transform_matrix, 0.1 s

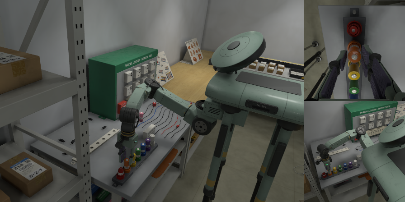R 482 368 92, 0 0 -100, 100 0 0, 33. Base. Camera -9 1142 857, 40 -81 -43, -88 -48 8
matrix: 0.003 1.000 -0.003 0.482 1.000 -0.003 0.004 0.368 0.004 -0.003 -1.000 0.092; gripper: 0.033
base: 0.000 0.000 0.000

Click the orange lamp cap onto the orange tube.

matrix: 0.003 1.000 -0.003 0.482 1.000 -0.003 0.004 0.367 0.004 -0.003 -1.000 0.091; gripper: 0.039
